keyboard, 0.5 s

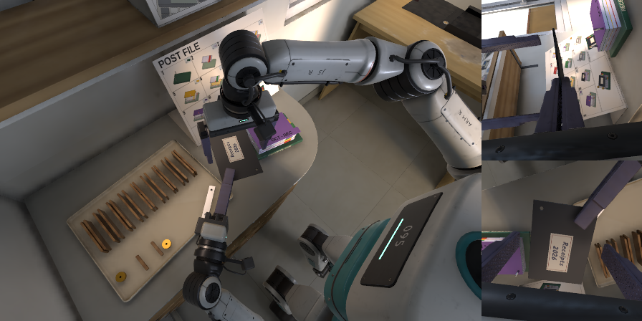R 12 473 269, 0 100 0, -95 0 -31, 128. L -5 518 222, 19 0 98, 1 100 0, 3. Camera 1507, 4 89 45, 100 -5 0

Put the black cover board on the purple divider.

R> f27 w1 x7 L> x2
